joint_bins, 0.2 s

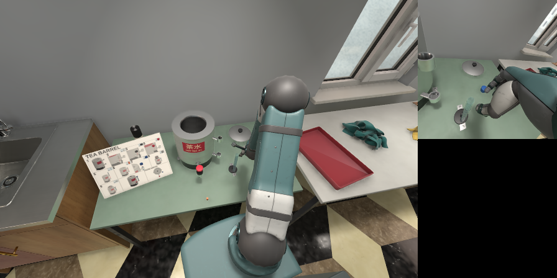R joints 30 38 130 -30 30, 494 -216 235, 26 19 -94, 60 -80 0, 19, tips 15 23 124, 15 71 125, 6 43 74. Torso joints 832. Base. Camera 14 148 990, 63 -21 -75, -32 -95 0

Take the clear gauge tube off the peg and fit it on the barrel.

124 136 123 125 128 52 128 128 128 128 128 128 128 128 128 128 128 128 128
